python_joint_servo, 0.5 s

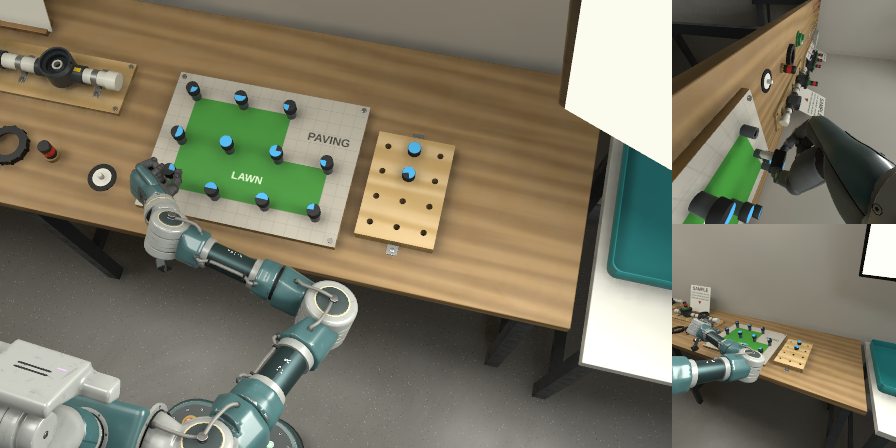R joints 59 20 -76 106 14 -57 -12, 578 130 105, 82 -10 -57, 12 99 0, 12, tips 15 28 124, 15 65 125, 7 45 63, -10 43 56, -22 42 51. Torso joints 647. Base. Camera 85 -434 1489, 31 14 -94, 24 -97 -6
arm.servo_j([1.036, 0.354, -1.333, 1.859, 0.247, -0.990, -0.202])
arm.gripper.move(0.012)
arm.move_thumb(0.015, 0.028, 0.124)
arm.move_index(0.015, 0.065, 0.125)
arm.move_middle(0.007, 0.045, 0.063)
arm.move_ring(-0.010, 0.043, 0.056)
arm.move_little(-0.022, 0.042, 0.051)
torso.move(0.647)
base.move(0.000, 0.000, 0.000)

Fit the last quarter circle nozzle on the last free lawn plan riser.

arm.servo_j([1.022, 0.307, -1.358, 1.821, 0.232, -0.940, -0.216])
arm.gripper.move(0.000)
arm.move_thumb(0.016, 0.041, 0.121)
arm.move_index(0.017, 0.052, 0.121)
arm.move_little(-0.021, 0.041, 0.051)
